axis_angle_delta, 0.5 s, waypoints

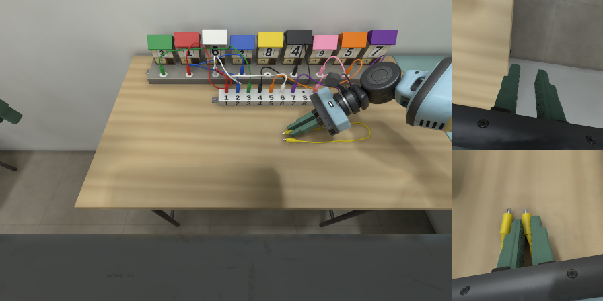R 524 -187 15, -13 75 -65, 98 17 0, 10. L 432 393 185, 8 0 -100, 8 100 0, 20. Base. Head 0 60. Camera 212 0 445, 50 0 -87, 0 -100 0

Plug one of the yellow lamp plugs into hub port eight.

right position: 0.4 -0.1 4.9; rotation: -0.74 -0.08 0.67 5.4; gripper: 0.0
left position: 0.0 0.0 0.0
base: 0.0 0.0 0.0
head: -0.2 -0.1
